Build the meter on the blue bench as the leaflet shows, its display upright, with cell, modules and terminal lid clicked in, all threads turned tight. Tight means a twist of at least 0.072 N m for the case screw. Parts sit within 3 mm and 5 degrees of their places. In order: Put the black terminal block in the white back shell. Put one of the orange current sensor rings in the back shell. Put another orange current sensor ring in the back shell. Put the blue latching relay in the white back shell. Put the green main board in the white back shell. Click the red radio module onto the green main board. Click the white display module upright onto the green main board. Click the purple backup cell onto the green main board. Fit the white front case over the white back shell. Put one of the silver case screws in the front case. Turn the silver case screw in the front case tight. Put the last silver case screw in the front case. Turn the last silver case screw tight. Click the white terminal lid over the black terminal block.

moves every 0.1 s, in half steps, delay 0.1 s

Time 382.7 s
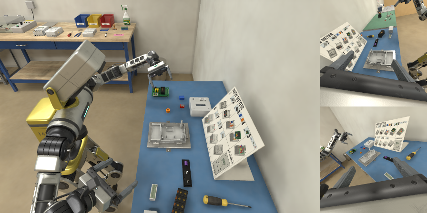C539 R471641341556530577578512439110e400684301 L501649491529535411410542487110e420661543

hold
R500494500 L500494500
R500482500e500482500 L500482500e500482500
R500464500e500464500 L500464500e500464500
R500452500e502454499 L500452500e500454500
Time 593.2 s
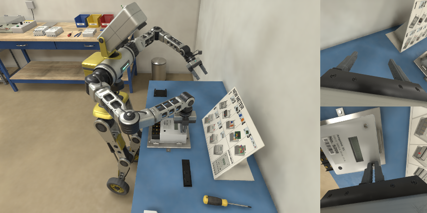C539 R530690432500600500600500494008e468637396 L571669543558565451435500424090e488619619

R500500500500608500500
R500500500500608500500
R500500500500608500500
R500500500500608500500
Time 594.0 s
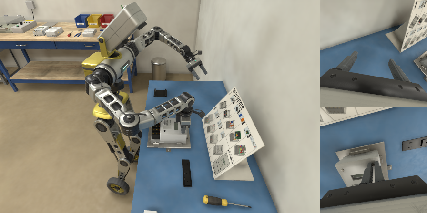C539 R530690432500600500492500400008e468641396 L571669543558565451435500424090e488619619

R500500500500608500500
R500500500500608500500
R500500500500608500500
R500500500500608500500
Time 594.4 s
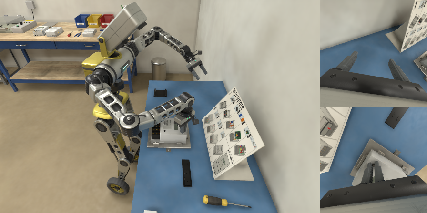C539 R530690432500600500423500436008e468642397 L571669543558565451435500424090e488619619

R500500500500608500500
R500500500500608500500
R500500500500608500500
R500500500500608500500
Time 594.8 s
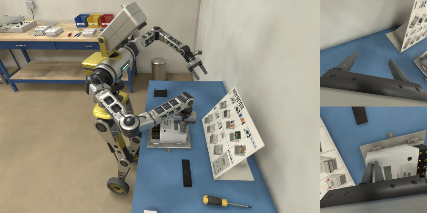C539 R530690432500600500401500510008e468644397 L571669543558565451435500424090e488619619

R500500500500600500500
R500500500500564500500
hold
hold
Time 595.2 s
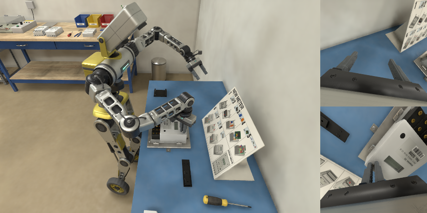C539 R530690432500600500423500563008e468646398 L571669543558565451435500424090e488619619

hold
R500500500500498500510
R500500500500494500507
R500500500500486500500
R500500500500472500500
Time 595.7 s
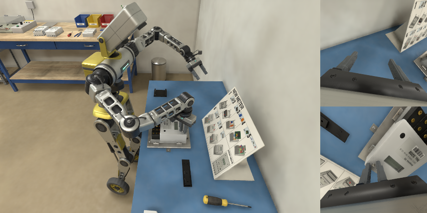C539 R530690432500600500421500562015e468646398 L571669543558565451435500424090e488619619

R500500500500440500500
R500500500500410500500
R500500500500396500500
R500500500500392500500
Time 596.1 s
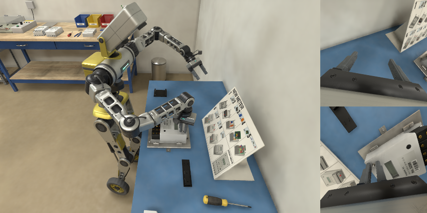C539 R530690432500600500403500525015e468645397 L571669543558565451435500424090e488619619

R500500500500392500500
R500500500500392500500
R500500500500392500500
R500500500500392500500
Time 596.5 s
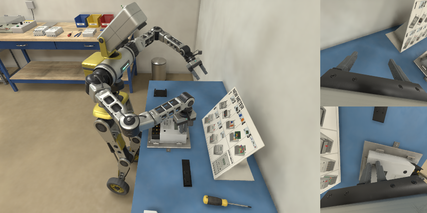C539 R530690432500600500414500448015e468643397 L571669543558565451435500424090e488619619

R500500500500392500500
R500500500500392500500
R500500500500392500500
R500500500500392500500
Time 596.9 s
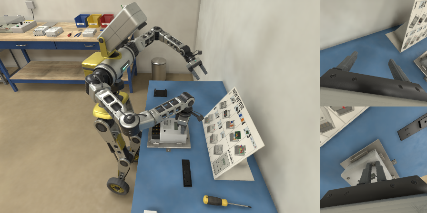C539 R530690432500600500477500403015e468641396 L571669543558565451435500424090e488619619

R500500500500392500500
R500500500500392500500
R500498500500392500500
R500500500500392500500
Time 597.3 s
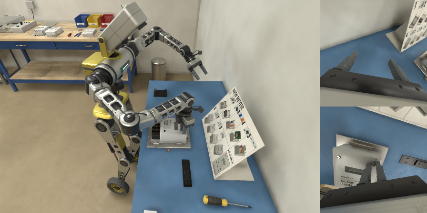C539 R530690433500600500554500416015e468640396 L571669543558565451435500424090e488619619

R500500500500392500500
R500500500500392500500
R500500500500394500500
R500500500500394500500
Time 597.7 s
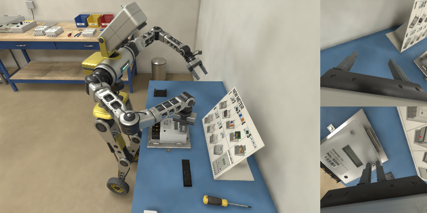C539 R530690433500600500598500480015e468638396 L571669543558565451435500424090e488619619

R500500500500392500500
R500500500501392502500
R500500500501392502500
R500500500500392500500
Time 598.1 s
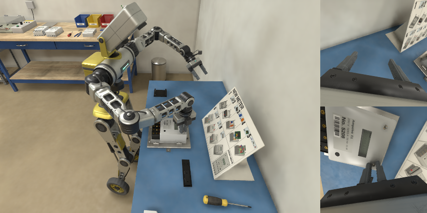C539 R530690432500600500583500555015e468637396 L571669543558565451435500424090e488619619

R500500500500392500500
R500500500500392500500
R500500500500392500500
R500500500500400500500
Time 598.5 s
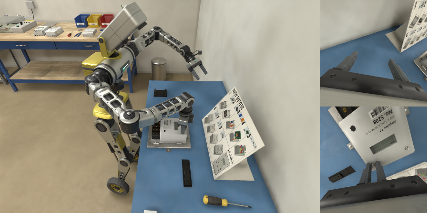C539 R530690433500600500519500598015e469636396 L571669543558565451435500424090e488619619

R500500500500436500500
R500500500500476500500
hold
hold
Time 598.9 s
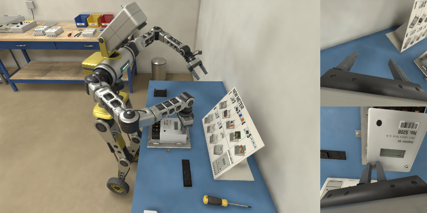C539 R530690433500600500471500596015e468636395 L571669543558565451435500424090e488619619

R500500500500502500485
R500500500500506500500
R500500500500514500500
R500500500500528500500
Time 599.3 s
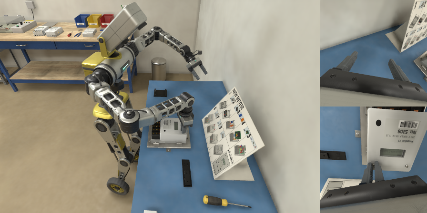C539 R530690432500600500474500597007e468636395 L571669543558565451435500424090e488619619

R500500500500560500500
R500500500500590500500
R500500500500604500500
R500500500500608500500
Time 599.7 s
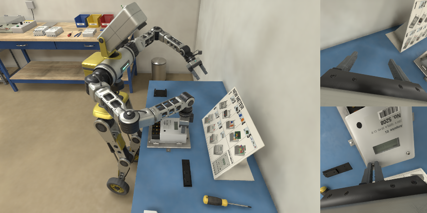C539 R530690432500600500523500597007e468636395 L571669543558565451435500424090e488619619

R500500500500608500500
R500500500500608500500
R500500500500608500500e499496498
R500500500500608500500
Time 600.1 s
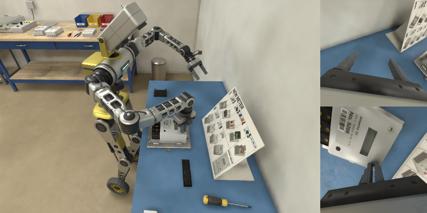C539 R530690432500600500586500551007e468638396 L571669543558565451435500424090e488619619

R500500500500608500500
R500500500500608500500
R500500500500608500500
R500500500500608500500
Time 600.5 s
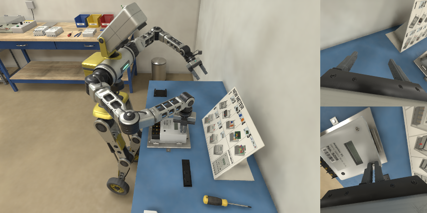C539 R530690432500600500597500474007e468638396 L571669543558565451435500424090e488620619

R500500500500608500500
R500500500500608500500
R500500500500608500500
R500500500500608500500
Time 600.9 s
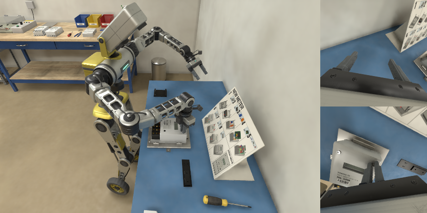C539 R530690433500600500549500413007e468639396 L571669543558565451435500424090e488620619

R500500500500608500500
R500500500500608500500
R500500500500608500500
R500500500500606500500
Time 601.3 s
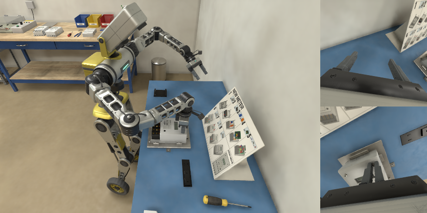C539 R530690433500600500472500404007e468641396 L571669543558565451435500424090e488620619

R500500500500606500500
R500500500500608500500
R500500500500608500500
R500500500500608500500
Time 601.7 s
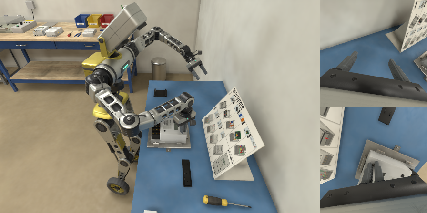C539 R530690433500600500412500452007e468642397 L571669543558565451435500424090e488620619

R500500500500608500500
R500500500500608500500
R500500500500608500500
R500500500500600500500
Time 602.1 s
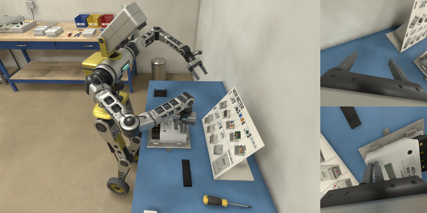C539 R530690432500600500404500529007e468644397 L571669543558565451435500424090e488620619

R500500500500564500500
R500500500500524500500
hold
hold
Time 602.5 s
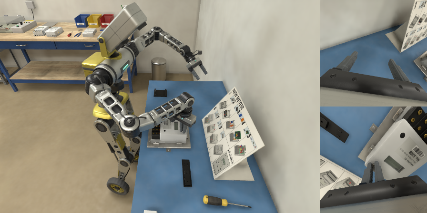C539 R530690432500600500422500563007e468646398 L571669543558565451435500424090e488620619

R500500500500498500510
R500500500500494500507
R500500500500486500500
R500500500500472500500
R500500500500440500500
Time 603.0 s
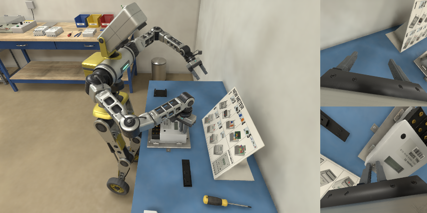C539 R530690433500600500419500559014e468646398 L571669543558565451435500424090e488620619

R500500500500410500500
R500500500500396500500
R500500500500392500500
R500500500500392500500
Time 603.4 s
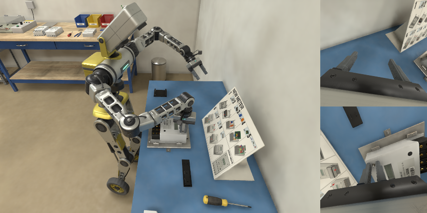C539 R530690433500600500400500505014e468644397 L571669543558565451435500424090e488620619

R500500500500392500500
R500500500500392500500
R500500500500392500500
R500500500500392500500
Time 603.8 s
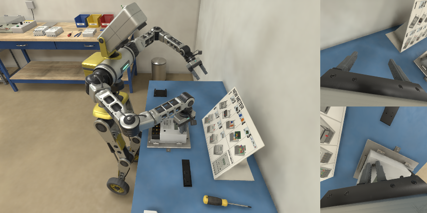C539 R530690433500600500427500432014e468642397 L571669543558565451435500424090e488620619

R500500500500392500500
R500500500500392500500
R500500500500392500500
R500498500500392500500
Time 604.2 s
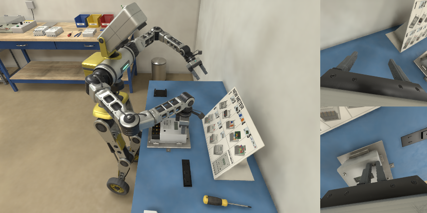C539 R530691433500600500497500400014e468641396 L571669543558565451435500424090e488620619

R500498500500392500500
R500500500500392500500
R500502500500394500500
R500500500500394500500
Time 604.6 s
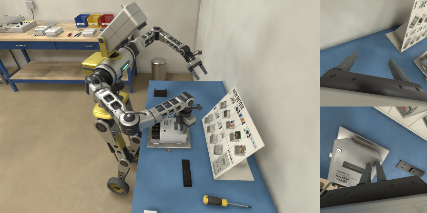C539 R530690433500600500570500428014e468639396 L571669543558565451435500424090e488620619

R500500500500392500500
R500500500500392500500
R500500500500392500500
R500500500500392500500
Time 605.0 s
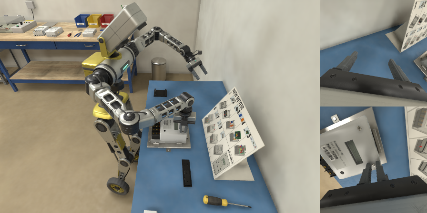C539 R530690433500600500600500499014e468638396 L571669543558565451435500424090e488620619

R500500500501392502500
R500500500501392502500
R500500500500392500500
R500500500499392498500
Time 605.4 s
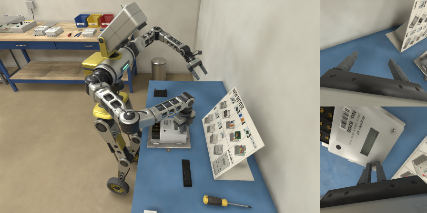C539 R530690433500600500571500571014e469637396 L571669543558565451435500424090e488620619

R500500500500392500500
R500500500500392500500
R500500500500400500500
R500500500500436500500
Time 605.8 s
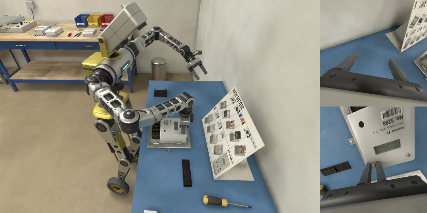C539 R530690433500600500499500600014e468636395 L571669543558565451435500424090e488620619

R500500500500476500500
hold
hold
R500500500500502500485
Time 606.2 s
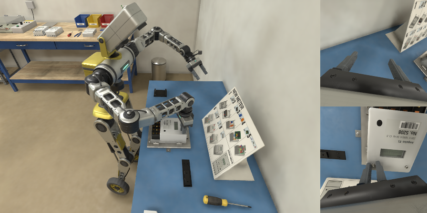C539 R530690433500600500471500596014e468636395 L571669543558565451435500424090e488620619

R500500500500506500500
R500500500500514500500
R500500500500528500500
R500500500500560500500
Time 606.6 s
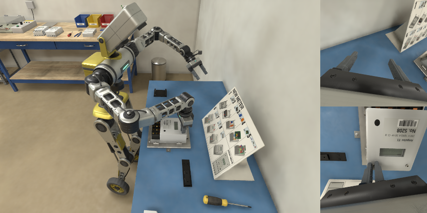C539 R530690433500600500478500598008e468636395 L571669543558565451435500424090e488620619

R500500500500590500500
R500500500500604500500
R500500500500608500500
R500500500500608500500
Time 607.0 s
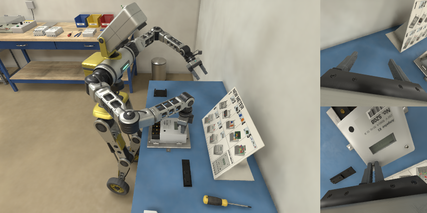C539 R530690433500600500542500591008e468637395 L571669543558565451435500424090e488620619

R500500500500608500500
R500500500500608500500e500498500
R500500500500608500500
R500500500500608500500
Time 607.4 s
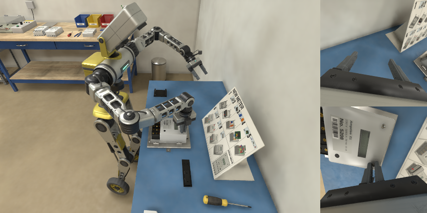C539 R530690433500600500594500534008e468637396 L571668543558565451435500424090e488620619

R500500500500608500500
R500500500500608500500
R500500500500608500500
R500500500500608500500
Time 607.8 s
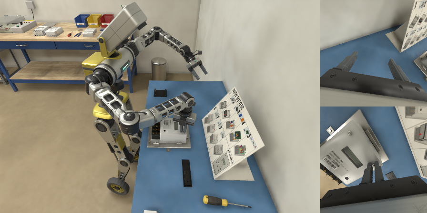C539 R530691433500600500590500456008e468638396 L571669543558565451435500424090e488620619

R500500500500608500500
R500500500500608500500
R500500500500608500500
R500500500500608500500
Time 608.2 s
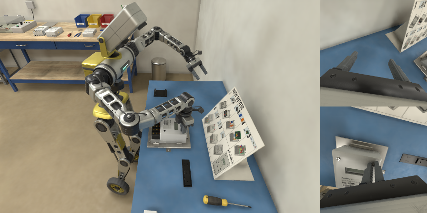C539 R530691433500600500531500405008e468640396 L571669543558565451435500424090e488620619

R500500500500608500500
R500500500500608500500
R500500500500608500500
R500500500500608500500
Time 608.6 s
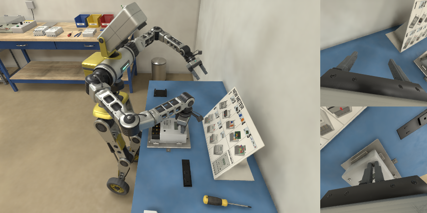C539 R530691433500600500454500411008e468641396 L571669543558565451435500424090e488620619

R500500500500608500500
R500500500500608500500
R500500500500608500500
R500500500500608500500
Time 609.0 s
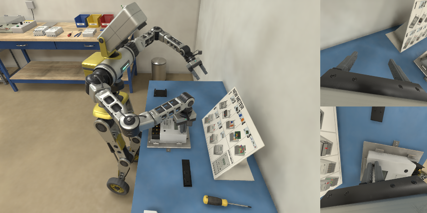C539 R530691433500600500404500471008e468643397 L571669543558565451435500424090e488620619

R500500500500608500500
R500500500500606500500
R500500500500600500500
R500500500500564500500
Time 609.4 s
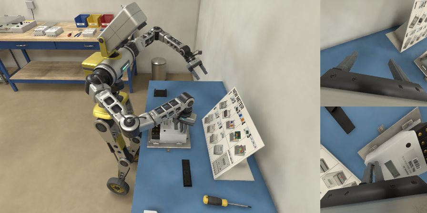C539 R530691433500600500412500547008e468646397 L571669543558565451435500424090e488620619

R500500500500524500500
hold
hold
R500500500500498500510
R500500500500494500507
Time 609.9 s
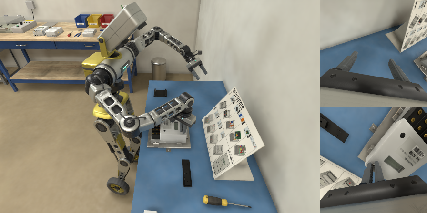C539 R530691433500600500422500563008e468646398 L571669543558565451435500424090e488620619

R500500500500486500500
R500500500500472500500
R500500500500440500500
R500500500500410500500
